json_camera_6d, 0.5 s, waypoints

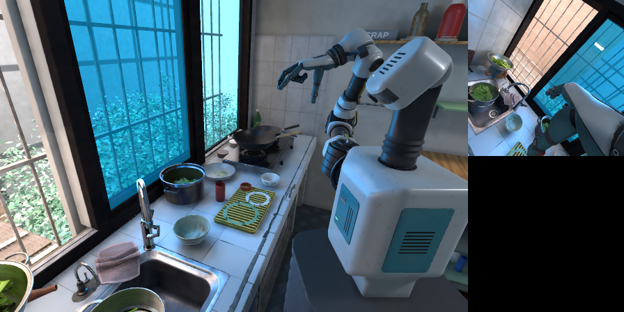R 202 -201 798, -38 85 37, -93 -34 -17, 96, tips 15 -12 123, 23 106 124, 6 106 125, -10 40 66, -21 39 59. Base. Camera 819, 2 -91 -41
{"arm": {"position": [0.202, -0.201, 0.798], "rotation": [0.016, 0.405, -0.914, -0.926, -0.339, -0.167], "gripper": 0.096, "thumb": [0.015, -0.012, 0.123], "index": [0.023, 0.106, 0.124], "middle": [0.006, 0.106, 0.125], "ring": [-0.010, 0.040, 0.066], "little": [-0.021, 0.039, 0.059]}, "base": [0.000, 0.000, 0.000]}

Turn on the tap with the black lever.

{"arm": {"position": [0.140, -0.190, 0.815], "rotation": [0.078, 0.385, -0.920, -0.985, -0.111, -0.130], "gripper": 0.095, "thumb": [0.015, -0.008, 0.124], "index": [0.024, 0.101, 0.125], "middle": [0.006, 0.103, 0.125], "ring": [-0.010, 0.040, 0.066], "little": [-0.021, 0.039, 0.059]}, "base": [0.000, 0.000, 0.000]}
